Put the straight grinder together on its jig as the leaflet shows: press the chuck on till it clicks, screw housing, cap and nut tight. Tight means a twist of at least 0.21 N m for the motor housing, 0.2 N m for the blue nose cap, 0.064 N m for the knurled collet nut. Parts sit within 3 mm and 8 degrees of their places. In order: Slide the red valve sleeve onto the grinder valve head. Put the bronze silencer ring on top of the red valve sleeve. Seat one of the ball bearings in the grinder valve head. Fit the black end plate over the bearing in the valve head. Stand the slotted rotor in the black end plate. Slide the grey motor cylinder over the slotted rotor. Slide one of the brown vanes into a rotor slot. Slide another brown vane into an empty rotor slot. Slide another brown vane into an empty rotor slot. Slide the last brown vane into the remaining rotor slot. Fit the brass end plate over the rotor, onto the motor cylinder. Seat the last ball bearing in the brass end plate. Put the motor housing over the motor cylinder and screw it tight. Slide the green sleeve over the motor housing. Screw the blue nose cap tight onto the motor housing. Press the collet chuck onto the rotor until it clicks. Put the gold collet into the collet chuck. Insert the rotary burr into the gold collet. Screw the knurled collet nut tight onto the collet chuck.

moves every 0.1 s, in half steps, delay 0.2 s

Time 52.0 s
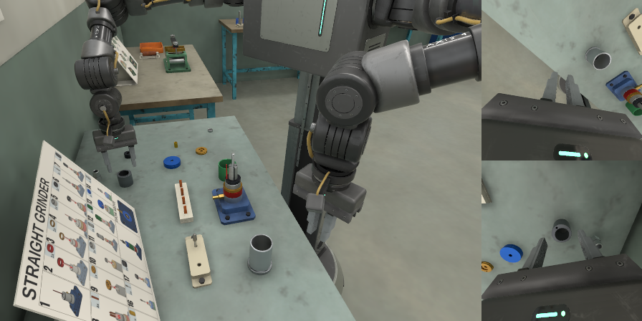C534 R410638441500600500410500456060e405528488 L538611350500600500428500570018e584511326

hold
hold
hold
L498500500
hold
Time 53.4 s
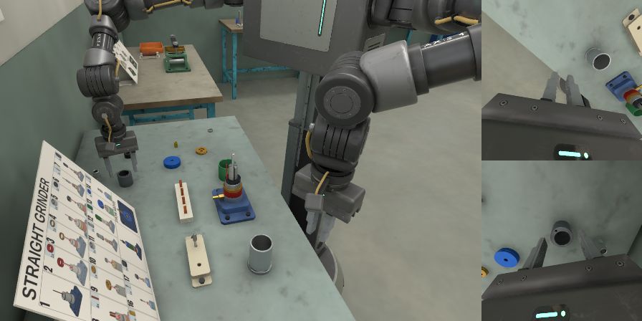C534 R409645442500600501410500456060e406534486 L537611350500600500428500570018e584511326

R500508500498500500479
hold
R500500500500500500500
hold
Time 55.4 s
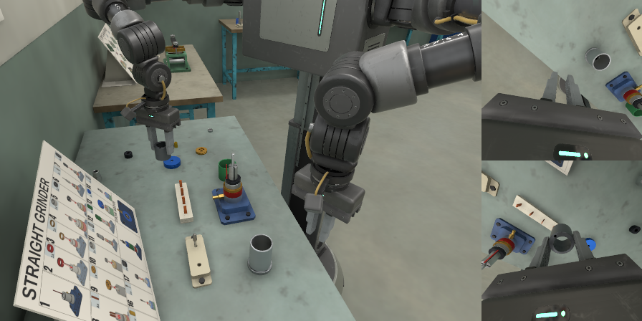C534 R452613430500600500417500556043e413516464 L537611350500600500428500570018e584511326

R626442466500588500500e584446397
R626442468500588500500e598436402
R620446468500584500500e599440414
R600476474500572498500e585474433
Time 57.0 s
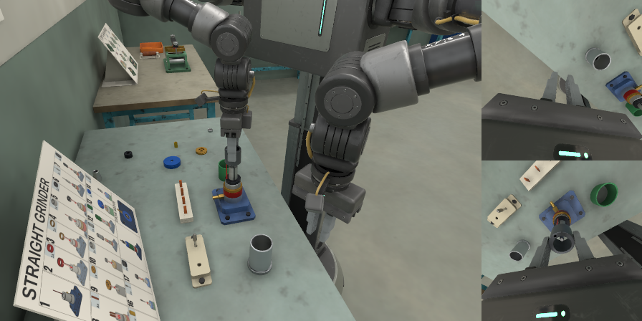C534 R496609418500600500511500599043e443513431 L538611350500600500428500570018e584511326

R502508500
R502508500
R500506500
R500506500
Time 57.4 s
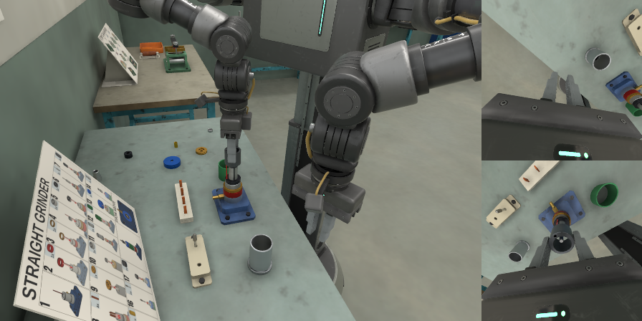C534 R496611418500600500511500599043e444514431 L538611350500600500428500570018e584511326

R500508500
R500508500
R500510500
R500510500
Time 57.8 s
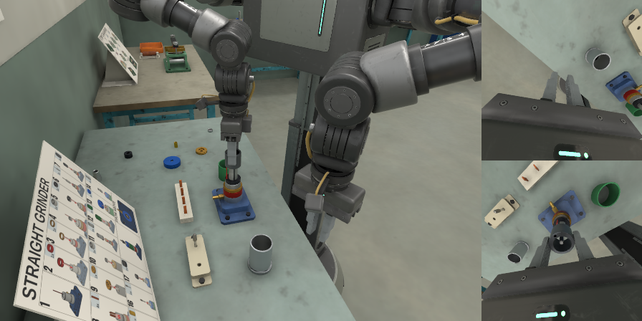C534 R496613418500600500511500599043e444516431 L538611350500600500428500570018e584511326

R500510502
R500510502
R500510500
R500510500
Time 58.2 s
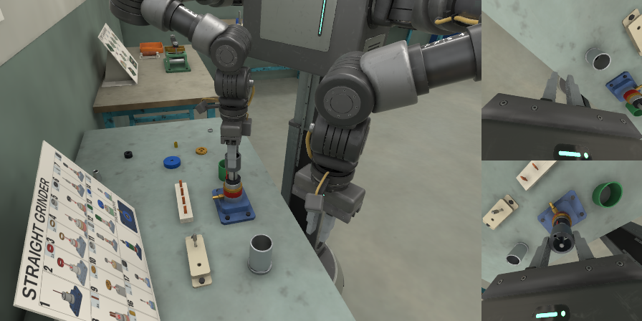C534 R496615418500600500511500599043e444518431 L537611350500600500428500570018e584511326

R500510500
R500510500
R500510500
R500510502
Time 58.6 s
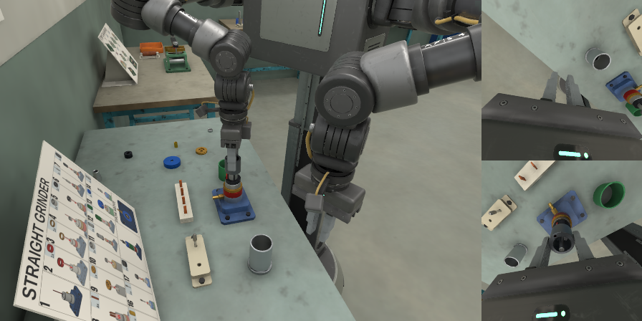C534 R496617418500600500511500599043e444520431 L538611350500600500428500570018e584511326

R500510502
R500510500
R500512500
R500512500
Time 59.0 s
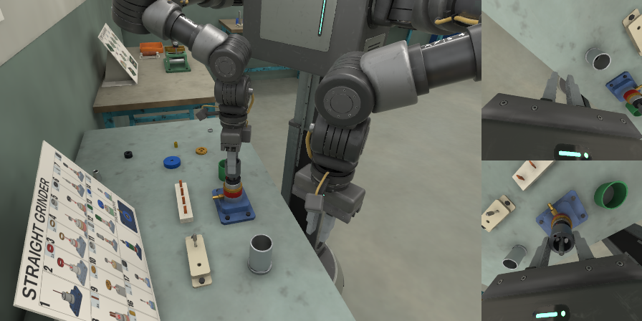C534 R496620418500600500511500599043e444522431 L538611350500600500428500570018e584511326

R500510500
R500508500e506504498
R500506502e504500498
hold
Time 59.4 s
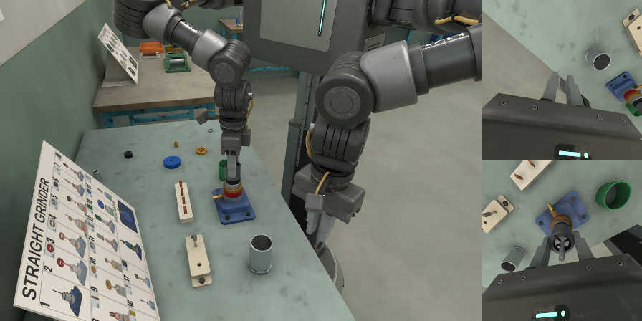C534 R496622418500600500511500599043e444524431 L538611350500600500428500570018e584511326

hold
hold
R500502502500500500510
hold
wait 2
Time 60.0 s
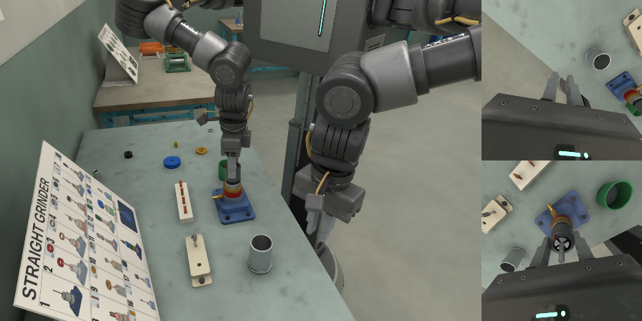C534 R496623418500600500511500599043e444524431 L538611350500600500428500570018e584511326

hold
hold
hold
R500500500
R500486500
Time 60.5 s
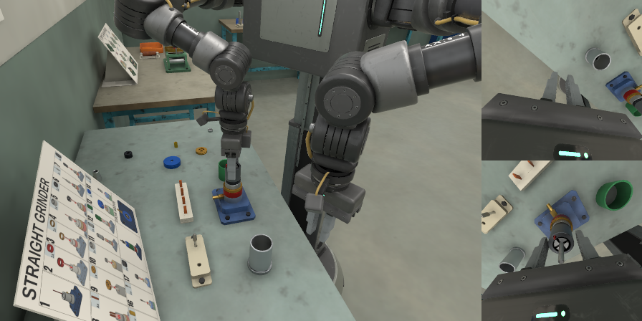C534 R496623418500600500511500599053e445524431 L538611350500600500428500570018e584511326

R500460500
R500432500
R500412500
R492406497500496500500
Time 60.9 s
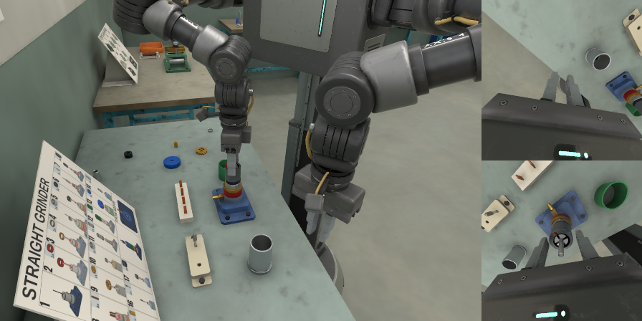C534 R496616418500600500511500599053e444518431 L537611350500600500428500570018e584511326

R475410488502492500500e480416522
R452446478502484500466
R427508468500474500500
R413560463500470500500
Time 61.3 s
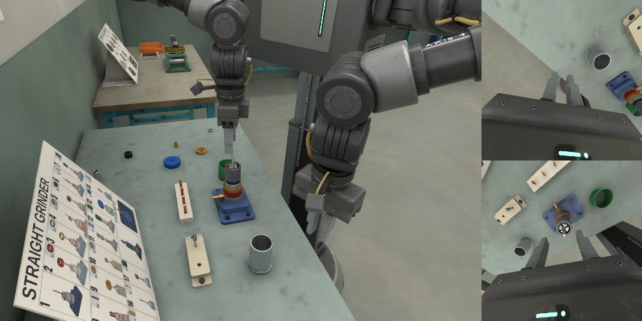C534 R491599415500600500505500600053e440503435 L538611350500600500428500570018e584511326

R404582459500468500500
R413588461500470500500
R423590468500474500500e483554511
R444590476498480502500
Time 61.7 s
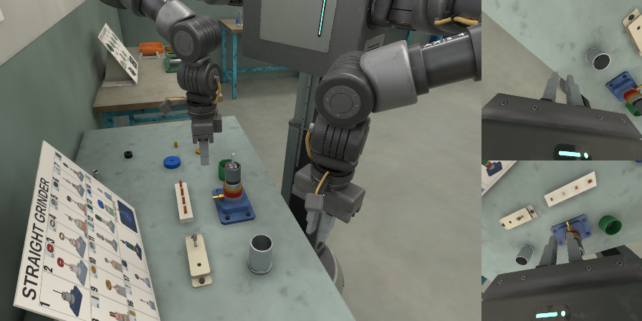C534 R474613408501600501484499599019e432513440 L537611350500600500428500570018e584511326

R465588485498486502500
R481582493
R492568497
R500544500
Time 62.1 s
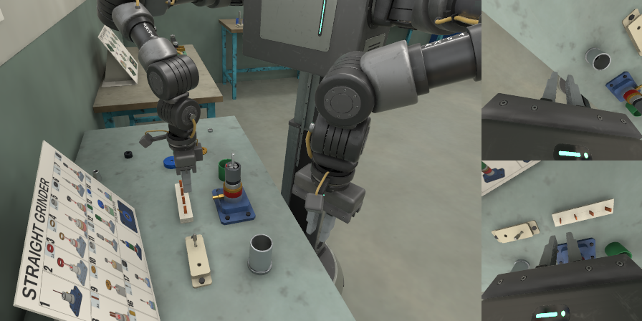C534 R465631404500600501474499596019e432525440 L538611350500600500428500570018e584511326

R502522500
R500504500
hold
hold
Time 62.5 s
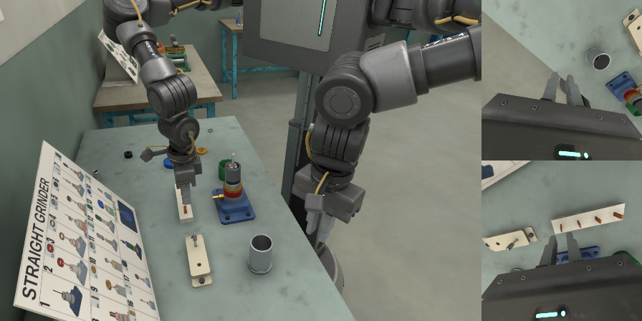C534 R465637404500600500474500596019e433529440 L538611350500600500428500570018e584511326

R500514500
R500528502
R502532502
R500526500
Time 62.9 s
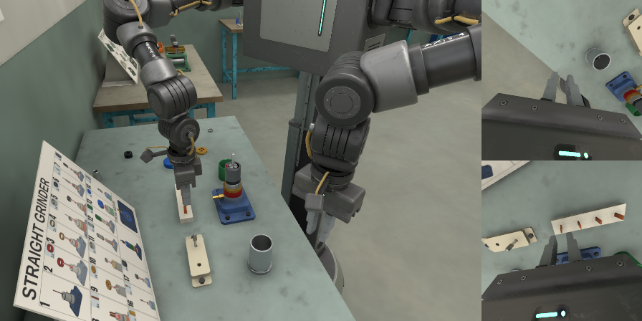C534 R465639404500600500474500596019e434531440 L538611350500600500428500570018e584511326

R500518502
R498510502500498500481
R500502500
hold
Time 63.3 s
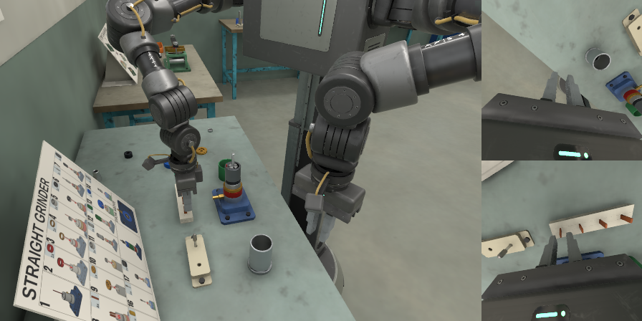C534 R465643404500600500473500596019e435535440 L538611350500600500428500570018e584511326

hold
R500496500
R500474500
R502450502e488454501
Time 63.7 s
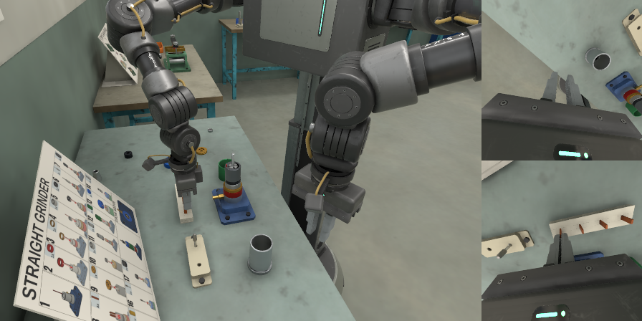C534 R465643404500600500473500596002e435534440 L538611350500600500428500570018e584511326

R508422503
R519408509
R535400515
R552404522500500500500
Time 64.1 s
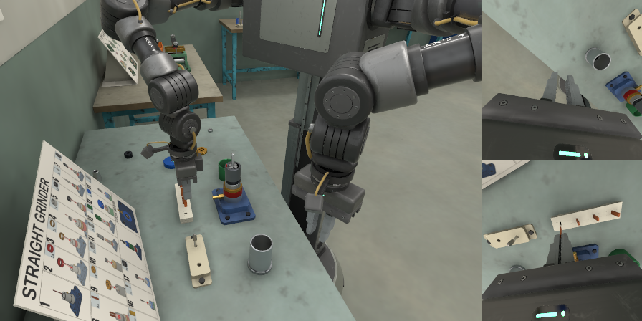C534 R467629405500600500473500596002e432524440 L537611350500600500428500570018e584511326

R569408529
R581414534e528434478
R587418537
R589420537
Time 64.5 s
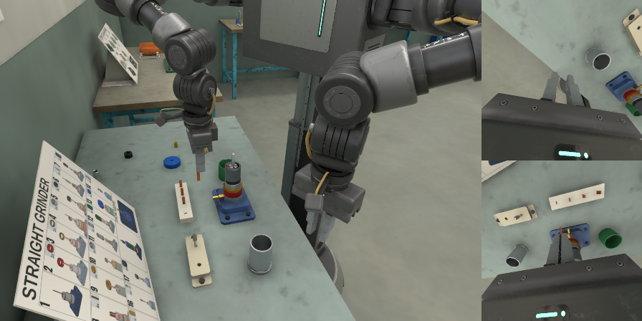C534 R479611410500600499473501596002e435511438 L537611350500600500428500569018e584511326

R587426535
R579436534
R554474524
R527514512
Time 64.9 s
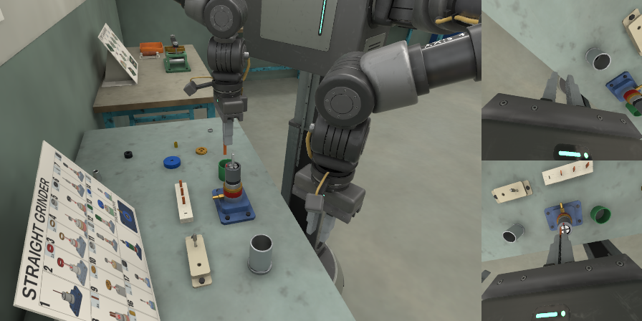C534 R496596417500600499473500596002e444499433 L538611350500600500428500570018e584510326

R508524503
R500512500
hold
hold
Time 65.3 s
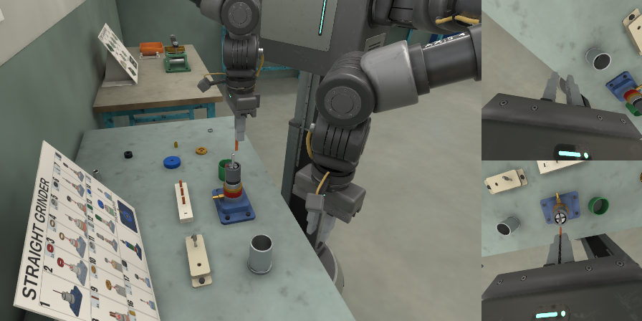C534 R500598419500600500473500596002e447501430 L537611350500600500428500570018e584510326

hold
hold
R500522500500502500500
R500542502
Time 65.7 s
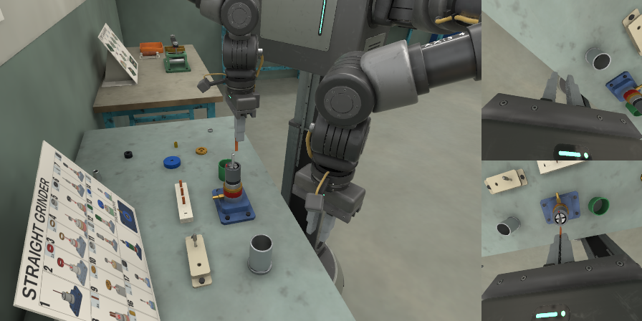C534 R500598419500600500473500596002e447502430 L538611350500600500428500570018e584510326

R500552502
R500546500
R500530500
R500512502
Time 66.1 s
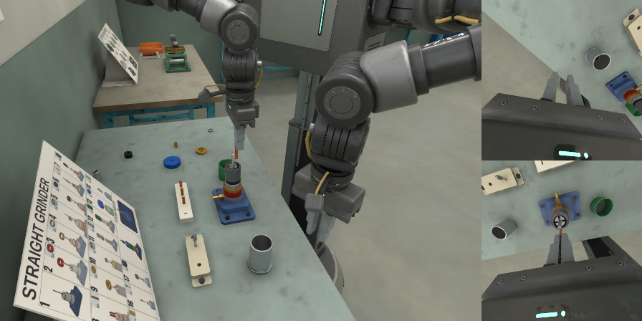C534 R500607419500600500474500597002e447510429 L537611350500600500428500570018e584510326

hold
hold
hold
R500500500
R500504500
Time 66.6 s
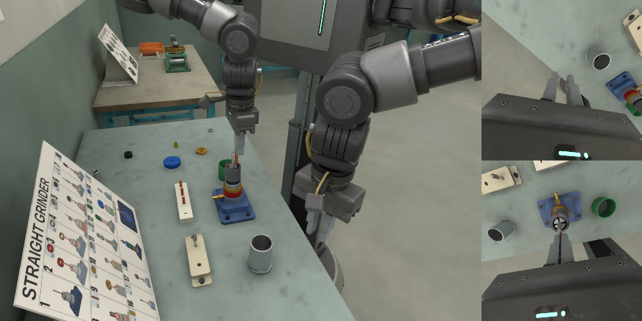C534 R500608419500600500474500597002e447511429 L538611350500600500428500570018e584510326

R500506500
R500508500
R500508500e506500498
R500508500
R500508500
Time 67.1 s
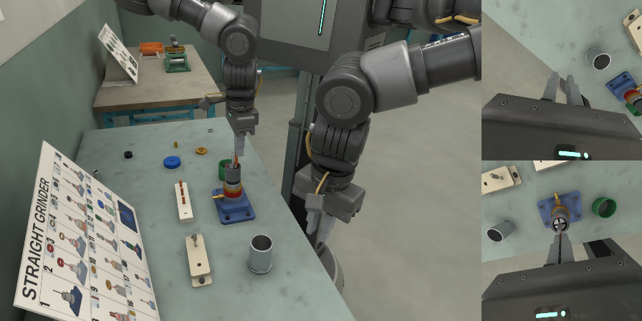C534 R500610419500600500474500597002e447512429 L538611350500600500428500570018e584511326

R500510500 L500498500
R500512500
R500512500
R500512500
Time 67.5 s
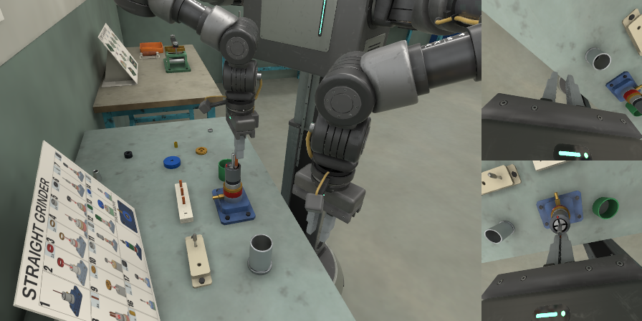C534 R500612419500600500474500597002e448513429 L538611350500600500428500570018e584510326

R500512500
R500512500
R500510502
R500512502
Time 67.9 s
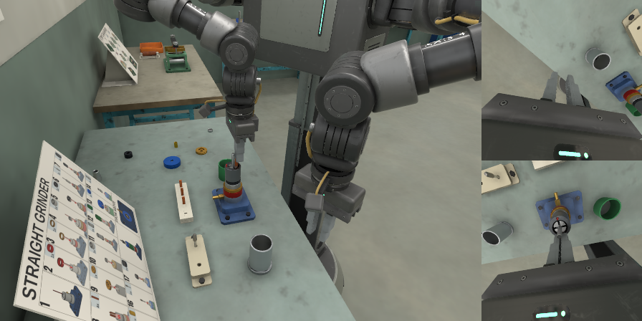C534 R500614419500600500474500597002e448515428 L538611350500600500428500570018e584510326

R500512500
R500512500
R500508500
hold
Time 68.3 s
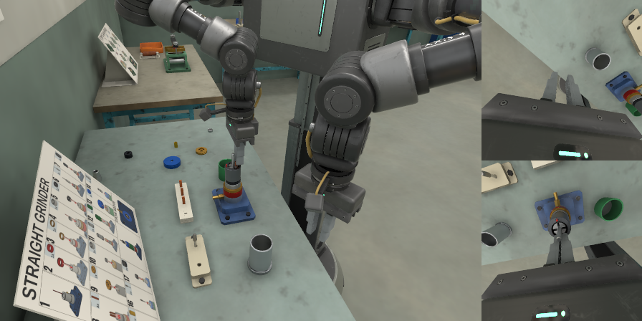C534 R500617419500600500474500597002e448518428 L538611350500600500428500570018e584510326

hold
R500500500
hold
hold
R500500500500500500512
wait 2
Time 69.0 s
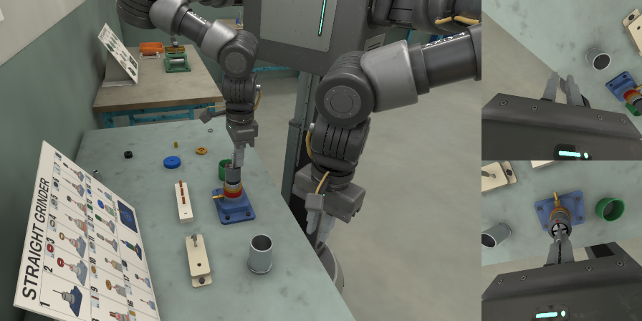C534 R500618419500600500474500597002e448518428 L538611350500600500428500570018e584510326

hold
R500486502
R500458502
R496430500
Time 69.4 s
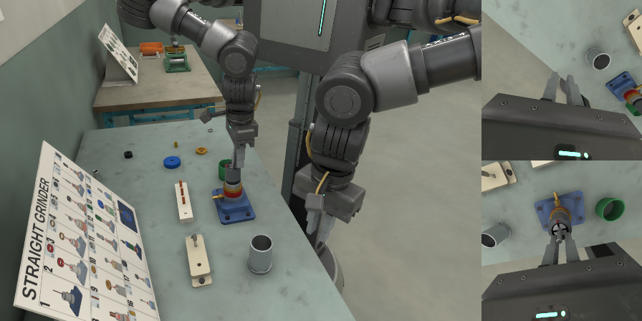C534 R500617419500600500474500597014e448517428 L538611350500600500428500570018e584510326

R494410500
R474428498500500500505
R441474493
R415532487e439516541
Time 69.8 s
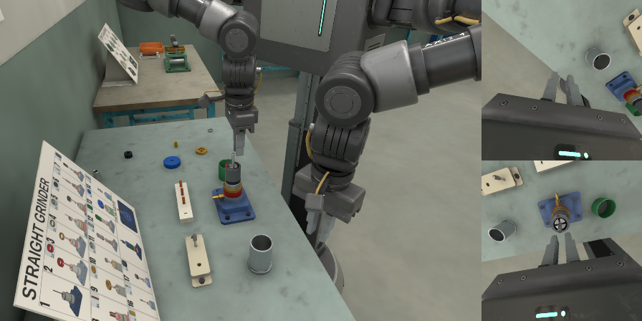C534 R499603419500600500474500597014e445505431 L538611350500600500428500570018e584510326

R407572485e439550541
R407592487e449568538
R409600487e453572540 Le500500500
R415596487e461564537
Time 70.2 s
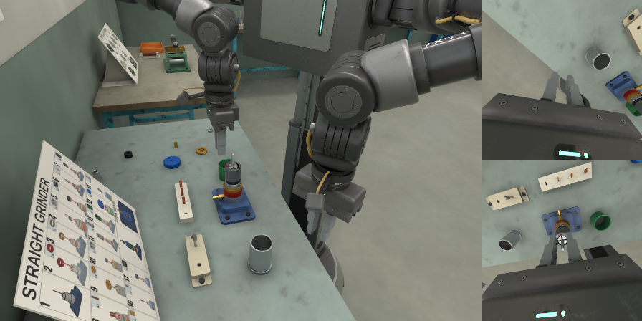C534 R483610416500600500474500597019e433513439 L537611350500600500428500570018e584511326

R415596489
R427582490
R443562493
R465538495
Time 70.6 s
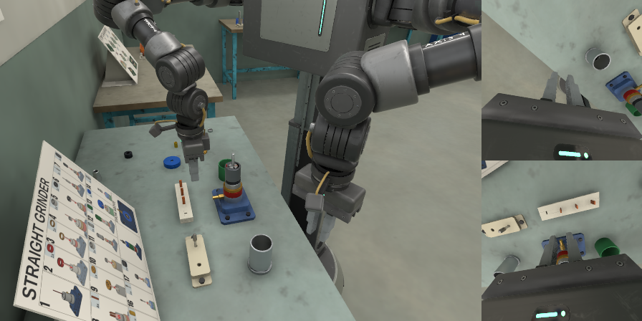C534 R465630414500600500474500597019e427525446 L538611350500600500428500570018e584511326

R486516497
hold
hold
hold
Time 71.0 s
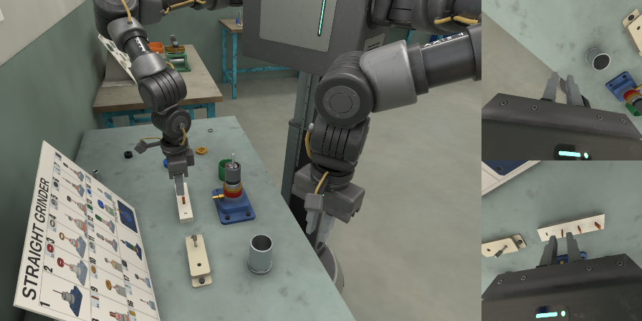C534 R459637413500600500474500596019e426529448 L537611350500600500428500570018e584511326

R500514502
R500528502
R502534502
R500528500500498500500
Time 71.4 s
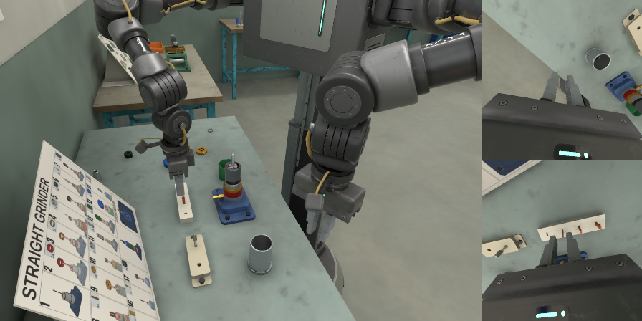C534 R459638413500600500474500597019e426531448 L537611350500600500428500570018e584511326

R500518500
R500508500500500500481
hold
hold
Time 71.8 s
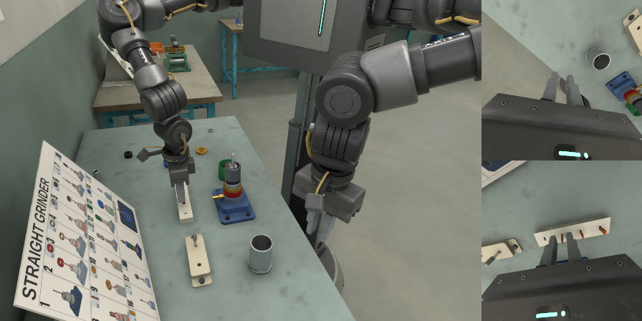C534 R459643413500600500473500596019e427534447 L538611350500600500428500570018e584511326

hold
R500494500
R500474500
R504448502
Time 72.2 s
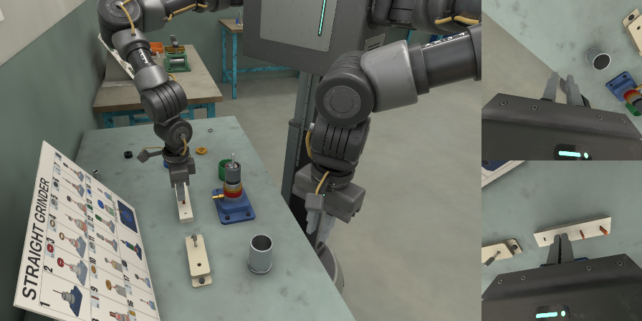C534 R459643413500600500473500596002e427534447 L538611350500600500428500570018e584511326

R524422504e495436492
R547406506
R567400507
R579400508
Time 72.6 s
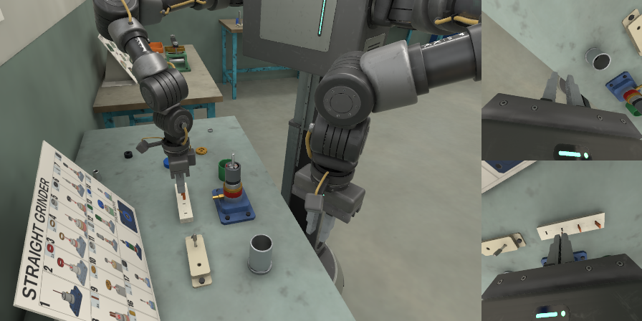C534 R462632413500600499473501596002e426523446 L537611350500600500428500570018e584511326

R583404509
R583404511
R581406512e545428466
R577414510e552428468
